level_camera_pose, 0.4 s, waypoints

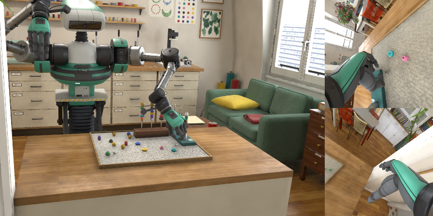R -437 139 1275, 0 100 0, 30 0 -95, 96, tips 15 -12 123, 21 106 124, 4 106 125, -13 107 122, -28 104 102. L 97 519 1454, 26 94 21, -63 0 77, 11, tips 17 -29 107, 18 -65 108, 6 -43 74, -10 -40 66, -21 -39 60. Base. Camera 563, 1 25 97, 100 -5 0
R391535569500600500530500405096t500500500i500500500m500500500r500500500l500500500 L524630613526594521437500577011t500500500i500500500m500500500r500500500l500500500 B500500500

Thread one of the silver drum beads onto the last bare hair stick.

L524634614526594522437499577011t500501500m500500501
